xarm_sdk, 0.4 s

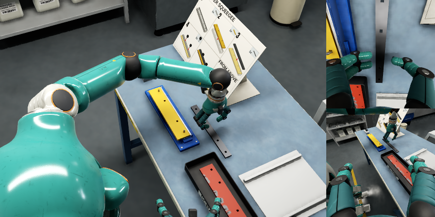R 335 -46 242, 24 86 -45, 96 -26 2, 126, tips 0 -75 146, 12 74 147, -12 74 147. L 536 330 44, -1 0 -100, 98 21 -1, 38, tips 0 31 132, 12 -25 130, -12 -25 130. Base. Camera 178 -421 1120, 14 62 -77, 98 -22 1
right.set_servo_cartesian([334.9, -46.2, 242.4, 178.0, -63.1, 76.6])
right.set_gripper_position(850)
right.move_thumb(0.0, -74.9, 145.6)
right.move_index(11.5, 73.6, 146.7)
right.move_middle(-11.5, 73.6, 146.7)
left.set_servo_cartesian([536.2, 330.5, 44.0, -179.7, -0.3, 102.0])
left.set_gripper_position(258)
left.move_thumb(0.0, 30.8, 131.6)
left.move_index(11.5, -24.8, 130.1)
left.move_middle(-11.5, -24.5, 130.1)
base.move(0.0, 0.0, 0.0)

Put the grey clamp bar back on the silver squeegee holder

right.set_servo_cartesian([334.8, -46.1, 242.5, 178.0, -63.1, 76.6])
left.set_servo_cartesian([536.8, 328.0, 21.9, -179.7, -0.3, 102.1])
left.set_gripper_position(246)
left.move_thumb(0.0, 27.6, 129.3)
left.move_index(11.5, -25.7, 130.8)
left.move_middle(-11.5, -25.4, 130.8)
